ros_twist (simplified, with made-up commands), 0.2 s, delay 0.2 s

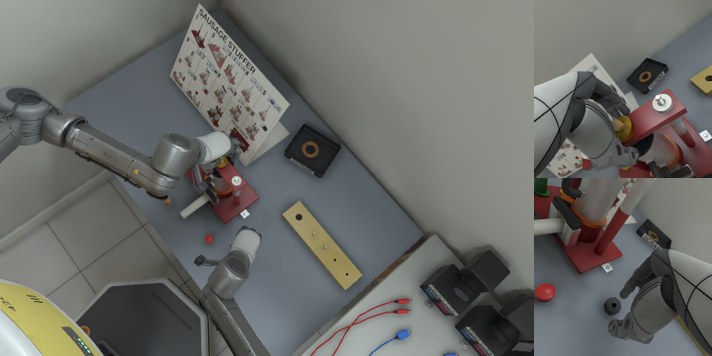R 489 -92 60, 0 0 -100, 97 26 0, 22, tips 14 24 134, 16 78 136, 7 47 80, -10 43 71. L 595 79 234, 0 0 -100, -99 17 0, 49, tips 13 -17 134, 26 -82 135, 7 -83 135, -11 -45 63. Base. Camera 324 -217 1340, 27 15 -95, 65 -76 7

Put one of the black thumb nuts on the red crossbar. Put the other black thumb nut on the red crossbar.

right_twist: {linear: {x: 0.000, y: 0.000, z: 0.000}, angular: {x: 0.00, y: 0.00, z: 0.00}}
right_gripper: {position: 0.022}
right_thumb: {thumb_x: 0.000, thumb_y: 0.000, thumb_z: 0.000}
right_index: {index_x: 0.000, index_y: 0.000, index_z: 0.000}
right_middle: {middle_x: 0.000, middle_y: 0.000, middle_z: 0.000}
right_ring: {ring_x: 0.000, ring_y: 0.000, ring_z: 0.000}
left_twist: {linear: {x: 0.001, y: -0.001, z: 0.009}, angular: {x: 0.00, y: 0.00, z: 0.00}}
left_gripper: {position: 0.053}
left_thumb: {thumb_x: 0.000, thumb_y: 0.000, thumb_z: 0.000}
left_index: {index_x: 0.000, index_y: 0.000, index_z: 0.000}
left_middle: {middle_x: 0.000, middle_y: 0.000, middle_z: 0.000}
left_ring: {ring_x: 0.000, ring_y: 0.006, ring_z: 0.008}
cmd_vel: {linear: {x: 0.000, y: 0.000}, angular: {z: 0.00}}
